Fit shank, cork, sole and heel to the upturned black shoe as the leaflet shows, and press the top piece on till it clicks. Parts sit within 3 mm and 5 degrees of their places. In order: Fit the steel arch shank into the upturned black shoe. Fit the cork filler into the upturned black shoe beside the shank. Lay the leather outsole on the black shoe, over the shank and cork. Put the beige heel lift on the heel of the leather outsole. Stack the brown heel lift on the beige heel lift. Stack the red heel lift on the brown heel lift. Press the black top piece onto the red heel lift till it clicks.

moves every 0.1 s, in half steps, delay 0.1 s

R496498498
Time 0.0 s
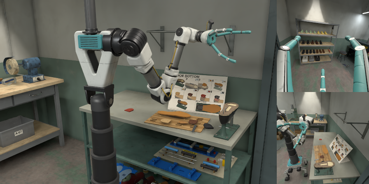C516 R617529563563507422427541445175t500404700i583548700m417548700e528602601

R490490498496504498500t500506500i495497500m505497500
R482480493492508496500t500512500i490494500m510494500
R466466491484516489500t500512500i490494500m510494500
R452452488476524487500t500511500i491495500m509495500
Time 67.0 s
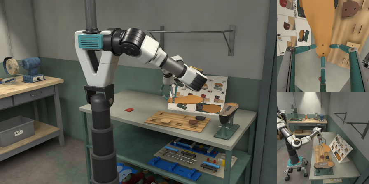C516 R556637683520590539430541441054t500466699i529519699m473516699e572576568

R549470424511476462500
R555470420503474462500
R559468418491472464500
R563468416483470465500
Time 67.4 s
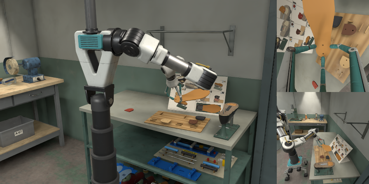C516 R566632671532581549450559436054t500467699i529519699m473516699e578567551

R565470416477470467500
R565472414473472469500
R565472414473472471500
R565474414471472471500
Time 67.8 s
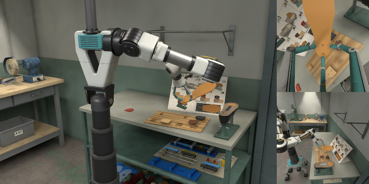C516 R578627656539580545474557422054t500467699i529519699m473516699e582555540

R567474414471472473500
R565476416469472477500
R565476420465472485500
R563478424460474495500
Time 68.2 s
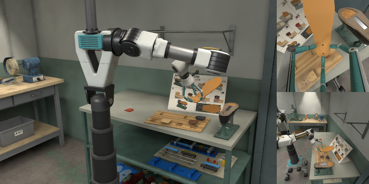C516 R591623642544581538496545411054t500467699i529519699m473516699e582543529

R563480430460476505500
R561480432460476511500
R560480434461476517500
R560480434463476523500
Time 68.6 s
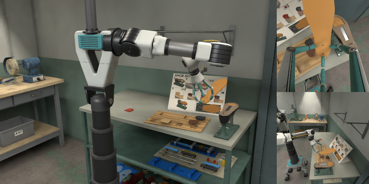C516 R602621629538589524510522403054t500466699i529519699m473516699e582535524

R562484434467476527500
R563484432471476529500
R565486430475476531500
R567490426479476531500
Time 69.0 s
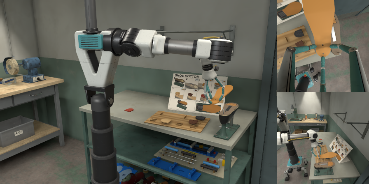C516 R612619616520597510521505402054t500466699i529519699m473516699e582533523

R561500432483480527500
R548510444489484520500
R525518467494490512500
R506520488
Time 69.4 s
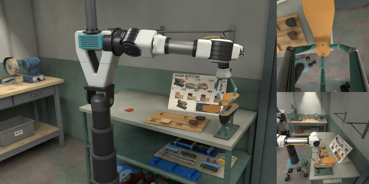C516 R621620605504600502532500405054t500466699i529519699m473516699e582534523

R496514500498496502500
R494506502
hold
hold
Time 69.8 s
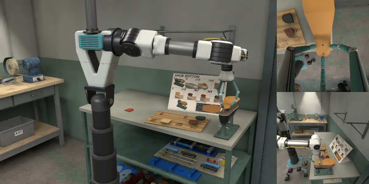C516 R622623605502600500534500406054t500466699i529519699m473516699e582535525

hold
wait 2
R496498500
R494502500
R494506500
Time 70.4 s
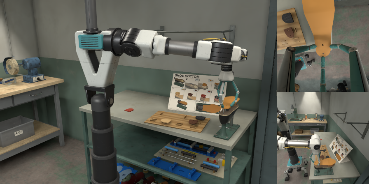C516 R621623605502600500534499406054t500466699i529519699m473516699e582535525

R494510500
R496510498
R496512498
R496512500
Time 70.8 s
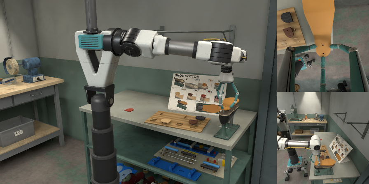C516 R621626604502600500534499406054t500466699i529519699m473516699e582536525

R496512500
R496510500
R496510500
R496510500
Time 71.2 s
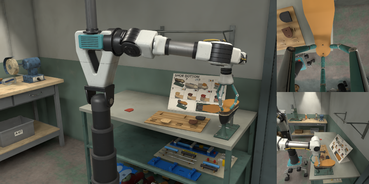C516 R621628604502600500534499406054t500466699i529519699m473516699e582536525

R498510500
R498512500
R498512500
R496512498
